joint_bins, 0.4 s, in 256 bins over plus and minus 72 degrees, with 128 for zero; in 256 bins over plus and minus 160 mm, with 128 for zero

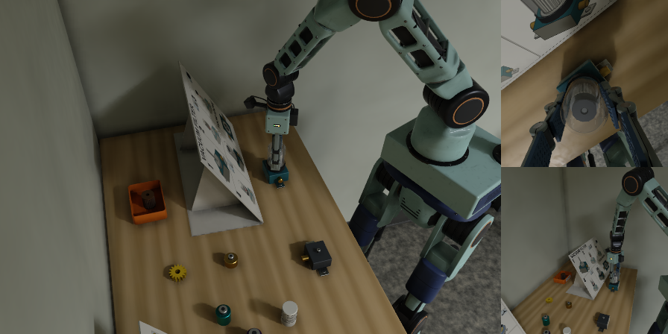R joints 22 37 -36 122 40 33 137, 273 -318 73, -1 0 -100, -69 -72 0, 49. Torso joints 437. Camera 929 428 1001, -43 -57 -70, -80 60 1

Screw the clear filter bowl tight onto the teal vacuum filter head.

128 128 128 128 128 128 128 148 128
